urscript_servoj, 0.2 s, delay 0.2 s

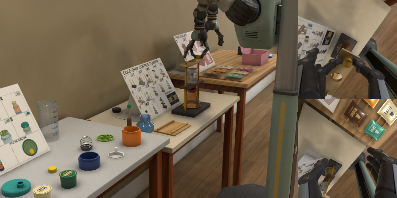R joints 133 65 -135 114 -79 14 -84, 449 -397 330, -1 0 -100, -79 -62 0, 100, tips 0 -59 145, 23 58 147, 0 58 147, -23 57 147. L joints 125 -13 -121 101 -46 27 -132, 412 -111 304, 1 1 -100, -91 -40 -1, 20, tips 0 20 144, 23 -78 145, 0 -18 146, -23 -77 145. Torso joints 793. Base. Camera -481 2008 732, 48 -83 -29, -87 -50 -1
servoj([2.3282, 1.1330, -2.3576, 1.9974, -1.3788, 0.2392, -1.4721]) # right
rq_move(53) # right
set_thumb([0.000, -0.059, 0.145]) # right
set_index([0.023, 0.058, 0.147]) # right
set_middle([0.000, 0.058, 0.147]) # right
set_ring([-0.023, 0.057, 0.147]) # right
servoj([2.1903, -0.2194, -2.1087, 1.7620, -0.8114, 0.4690, -2.3018]) # left
rq_move(214) # left
set_thumb([0.000, 0.020, 0.144]) # left
set_index([0.023, -0.078, 0.145]) # left
set_middle([0.000, -0.018, 0.146]) # left
set_ring([-0.023, -0.077, 0.145]) # left
set_torso([0.793])
set_base([0.000, 0.000, 0.0000])

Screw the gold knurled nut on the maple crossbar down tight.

rq_move(52) # right
set_ring([-0.023, 0.058, 0.147]) # right
servoj([2.1909, -0.2219, -2.1085, 1.7591, -0.8123, 0.4721, -2.3031]) # left
rq_move(207) # left
set_thumb([0.000, 0.022, 0.144]) # left
set_middle([0.000, -0.020, 0.146]) # left
set_base([0.000, 0.000, 0.0001])
